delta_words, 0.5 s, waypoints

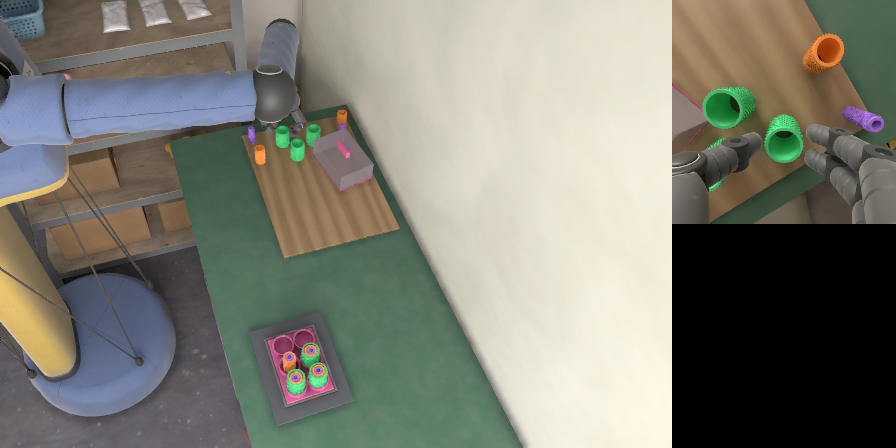R -95 1426 1408, -1 100 0, -94 0 33, 47, tips 0 -36 176, 15 34 178, -15 35 177. Camera 2363, 4 81 59, 100 -5 0

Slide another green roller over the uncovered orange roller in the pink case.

R down 5 tipaway 0 open 2t500499501i500501500m500500500
